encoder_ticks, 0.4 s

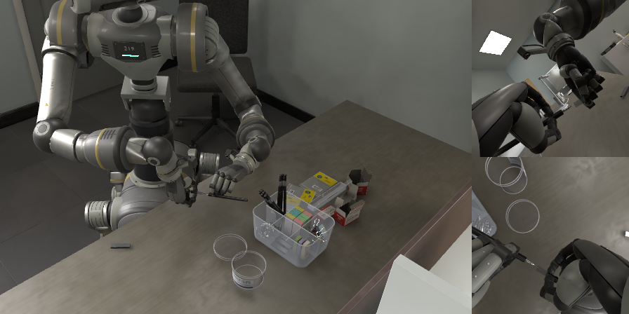R joints 77 2 -77 86 -109 81 -72, 468 203 859, -64 53 -56, 57 -18 -80, 0, tips 14 31 89, 16 45 91, 6 37 53, -9 36 47, -18 35 42. L joints -6 26 19 120 94 -41 -61, 503 254 872, 58 -40 -71, -59 40 -70, 0, tips 15 -31 90, 16 -46 91, 5 -38 53, -9 -36 47, -18 -35 43. Torso joints 203. Camera 1443 305 1696, -81 0 -59, -1 100 2
2919,2071,1167,3022,809,2975,1232,0,14,31,89,16,45,91,6,37,53,-9,36,47,-18,35,42,1977,2338,2263,3418,3113,1580,1350,0,15,-31,90,16,-46,91,5,-38,53,-9,-36,47,-18,-35,43,203

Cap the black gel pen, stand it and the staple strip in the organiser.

2920,2062,1170,3008,809,2971,1235,1,16,40,84,18,36,86,6,37,53,-9,36,47,-18,35,42,1977,2338,2262,3418,3113,1580,1350,0,16,-40,84,18,-36,83,5,-38,53,-9,-36,47,-18,-34,44,203
